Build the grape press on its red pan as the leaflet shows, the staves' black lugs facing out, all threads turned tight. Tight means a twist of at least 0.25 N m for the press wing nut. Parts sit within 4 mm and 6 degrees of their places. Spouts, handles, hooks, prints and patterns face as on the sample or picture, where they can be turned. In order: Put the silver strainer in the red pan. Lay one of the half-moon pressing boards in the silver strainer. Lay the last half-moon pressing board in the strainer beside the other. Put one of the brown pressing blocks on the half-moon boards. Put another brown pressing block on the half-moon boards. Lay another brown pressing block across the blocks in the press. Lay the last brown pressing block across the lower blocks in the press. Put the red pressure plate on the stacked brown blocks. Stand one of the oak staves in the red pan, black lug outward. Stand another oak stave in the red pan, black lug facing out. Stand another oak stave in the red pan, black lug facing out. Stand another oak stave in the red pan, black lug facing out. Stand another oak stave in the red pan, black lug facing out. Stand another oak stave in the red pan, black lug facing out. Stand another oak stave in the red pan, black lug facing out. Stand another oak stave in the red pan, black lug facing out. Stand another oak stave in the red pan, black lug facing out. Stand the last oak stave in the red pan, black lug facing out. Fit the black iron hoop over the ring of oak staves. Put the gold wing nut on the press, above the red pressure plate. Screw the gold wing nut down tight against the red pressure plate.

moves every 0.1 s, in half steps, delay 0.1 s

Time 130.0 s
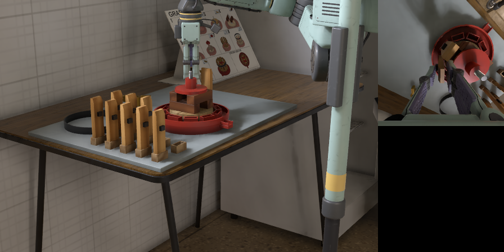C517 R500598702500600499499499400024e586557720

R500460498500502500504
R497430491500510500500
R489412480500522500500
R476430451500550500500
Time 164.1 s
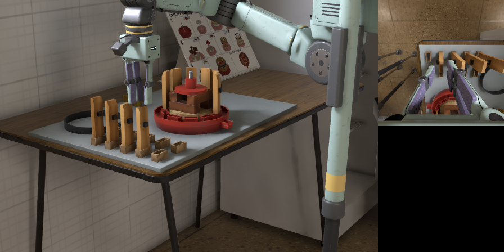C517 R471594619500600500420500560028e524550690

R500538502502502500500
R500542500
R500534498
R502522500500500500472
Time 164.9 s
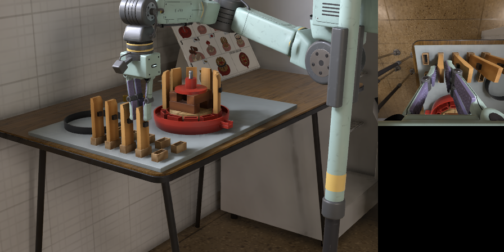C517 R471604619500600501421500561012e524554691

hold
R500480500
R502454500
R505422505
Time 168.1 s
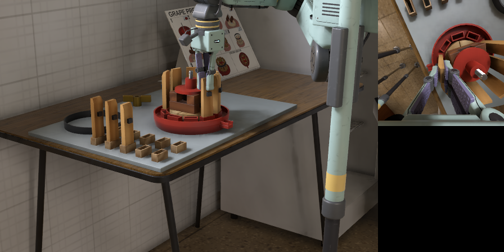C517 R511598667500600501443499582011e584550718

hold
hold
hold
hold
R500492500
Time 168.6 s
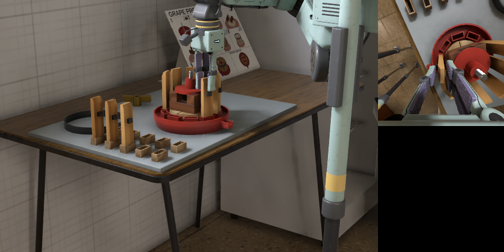C517 R511598667500600501443499582024e584550718

R500476500
R496450497500500500504
R491424492500498500500
R475420479500494500500
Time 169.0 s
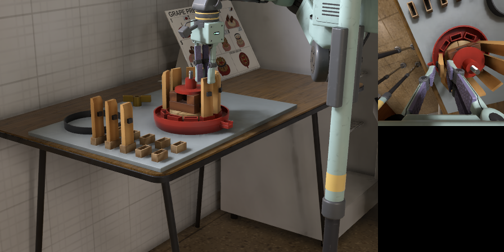C517 R511591667500600501443499582028e584548717

R450442461500490500500
R430474445500488500500
R422502437500486500500
R422516437500486500500
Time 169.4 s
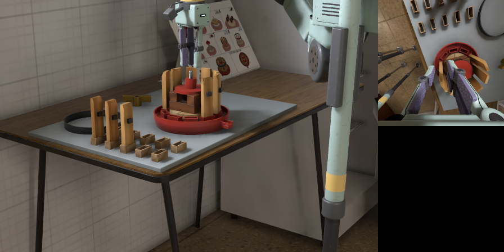C517 R499581658500600501437499578028e571540713

R420522435498486500500
R416522432498486502500
R418522435500486502500
R420522437500486502500
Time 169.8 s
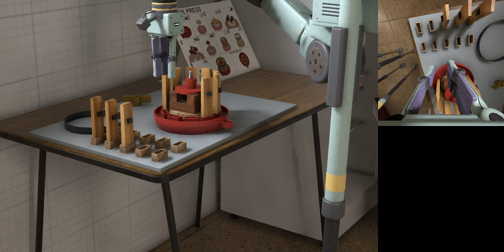C517 R480585643501600500428500570028e546539702

R420526437500484502500
R425528440500486502500
R434528448500488502500
R448528458500490502500
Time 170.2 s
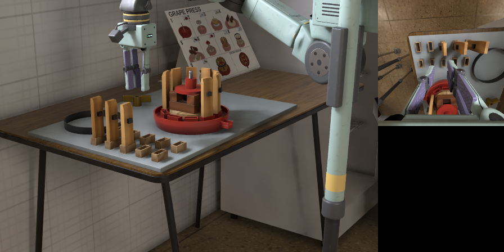C517 R465590630501600500422500562028e530541691

R466526474500494502500
R484518489
hold
hold
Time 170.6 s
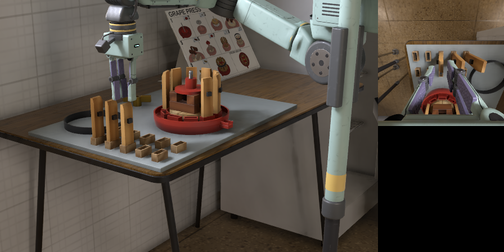C517 R460594627500600500420500560028e526543688

hold
R502512500
R502526500
R502538500
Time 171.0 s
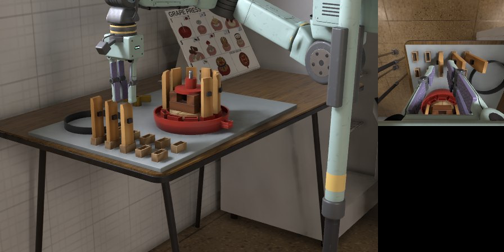C517 R460597627500600500420500560028e526545689

R500540500
R500534500
R500524500500500500472
R500512500
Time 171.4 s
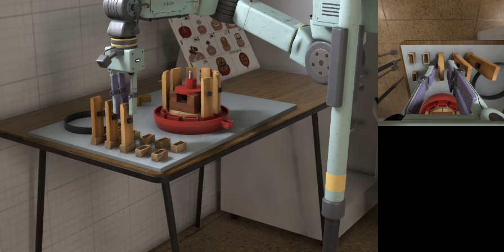C517 R460604627500600500420500560027e525548690

R500504500
hold
hold
hold
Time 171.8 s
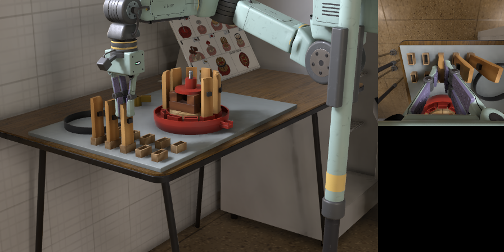C517 R460604627500600500420500560012e525548690

hold
hold
hold
R500480500
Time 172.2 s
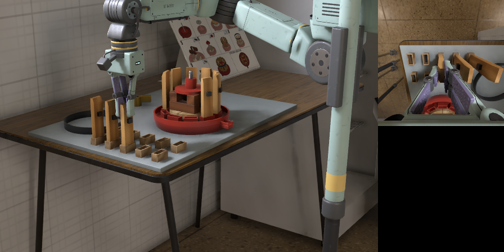C517 R460604627500600500420500560011e525548690

R500456500
R502424500500502500500
R503408509500510500500
R513422533500542500500
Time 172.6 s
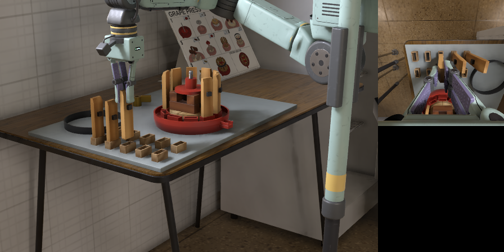C517 R461593627500600500421500561011e526544689

R524454559500574500500
R531484575500590500500e551500548
R533500579500596500500e552512552
R533508579498600498500e559498545
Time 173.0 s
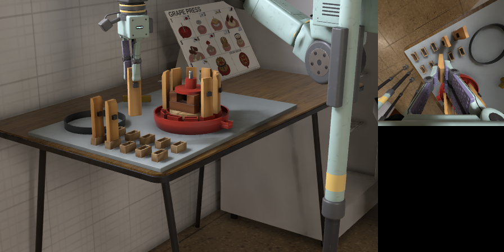C517 R467585642499600500472500596011e538539697

R533506575500598498500e555504542
R533504575500598500500e554510540
R533506579500600500500
R533506579500598498500e560500531
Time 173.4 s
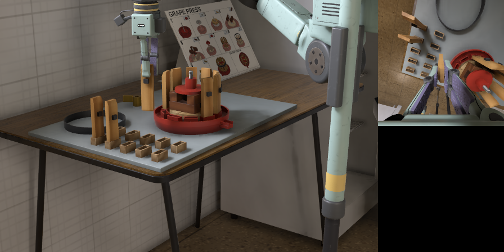C517 R474586658499600500543501590011e550539705

R533506577500596498500e554510530
R530512572500592498500e555504524
R527516564500580500500e550492515
R521518544502558500500e537494511
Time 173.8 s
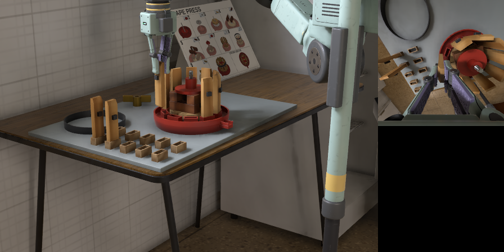C517 R480588673500600500589500545011e562539710

R511516528502536500500
R504510511
R500504502500504500500
R500500500
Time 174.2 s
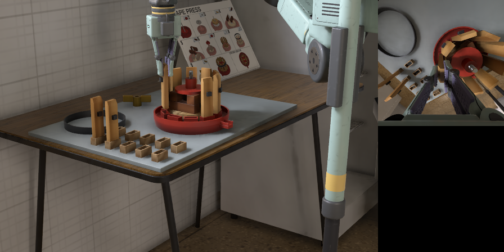C517 R482591677500600500595500530011e565539711

hold
R500502500
R500510500
R500518498498500498500
R500524498
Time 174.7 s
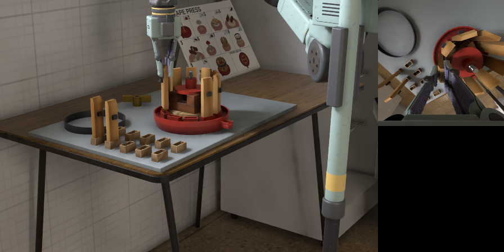C517 R482591677500600500596500530011e565540711

R500526498
R500524500
R500520500
R500512500
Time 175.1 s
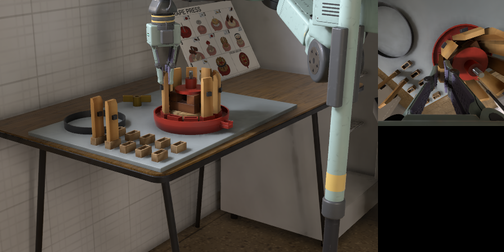C517 R482597677501600500596499530011e565542712

hold
hold
R500500500500500500513
hold
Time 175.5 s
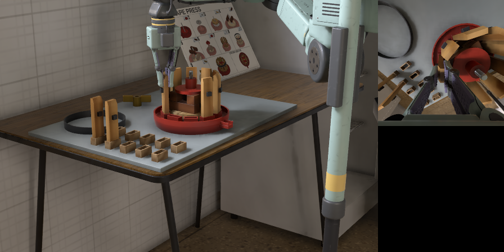C517 R482598677501600500596499530011e565542712

hold
hold
hold
hold
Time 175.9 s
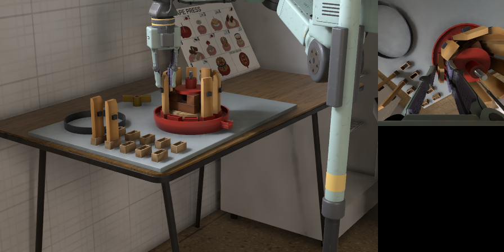C517 R482598677501600500596499530024e565542712

R500490500
R500472500
R496444499500496500504
R495416495500490500500
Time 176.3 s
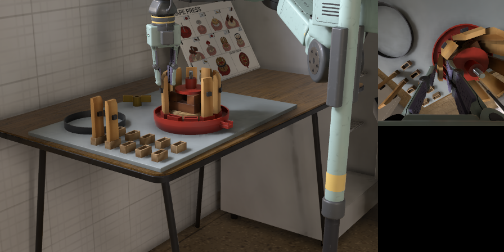C517 R482595677501600500596499530024e565541712

R483422479500468500500
R467458456500436500500
R456496439500412500500
R451512434500404500500
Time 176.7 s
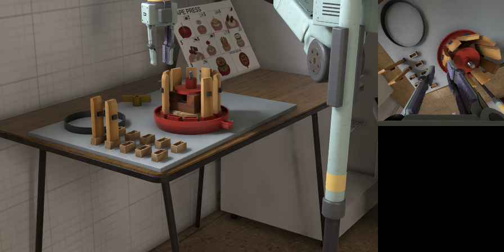C517 R478582672500600500585500552028e559537708

R451516434500404500500
R451518434500402502500
R452518437500404502500
R452516437500404502500
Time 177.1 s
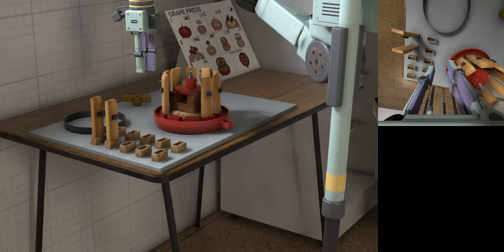C517 R467585657501600500522500598028e540544701

R452516437500404502500
R451520434500402500500
R452522437500406500500e439532455
R457524444500414502500e450526459
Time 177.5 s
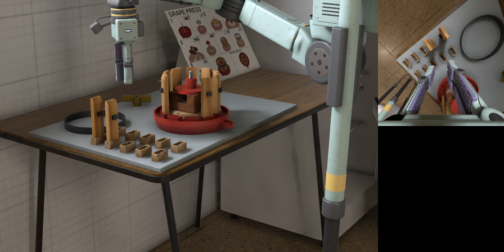C517 R456589643501600500454500589028e526550692

R465524455500432502500e469502466
R479522472500456502500e485490479
R490514486500478502500
R497508495
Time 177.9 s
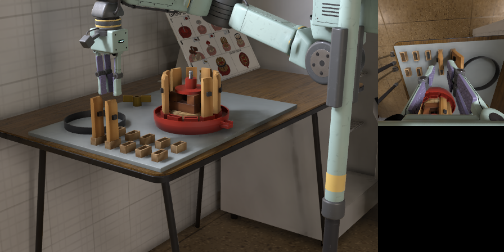C517 R450593635500600500422500563028e522550687

hold
R500500500500500500500
hold
hold
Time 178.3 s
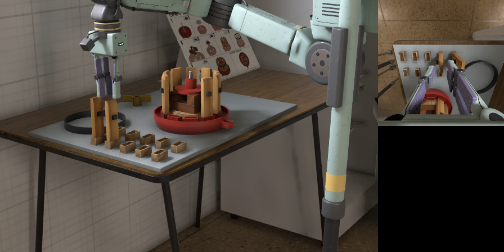C517 R450594635500600500420500560028e521551687

R502512500500502500500
R502524500
R500536502
R500540502
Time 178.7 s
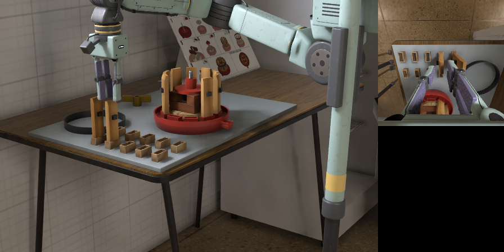C517 R450598635500600500420500560028e521553688

R500534500
R500522500498500500472
R500512500
R500506500500500500500
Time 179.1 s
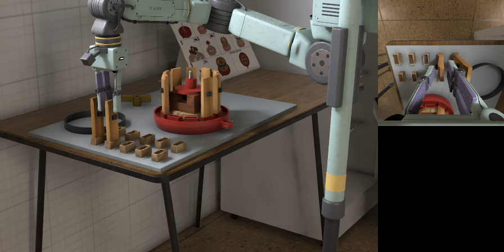C517 R450604635500600500420500560026e521555689

R500502500
hold
hold
R500482500
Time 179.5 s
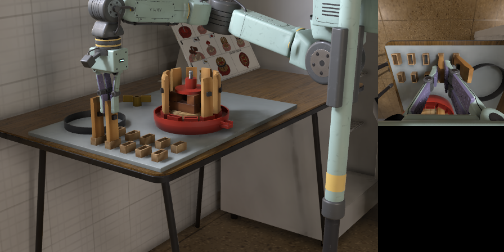C517 R450604635500600500420500560012e521555689

R502460500
R504430501500502500500
R513412506500508500500
R541428523500522500500
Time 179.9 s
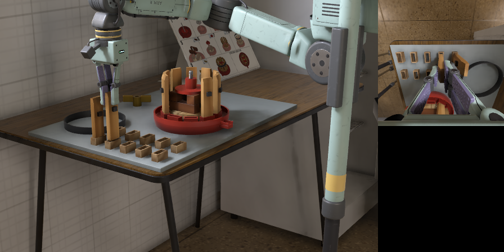C517 R450597635500600500421500561011e522552688

R572460543500538500500
R588486554500548498500
R594498555500550498500
R594502555500550498500
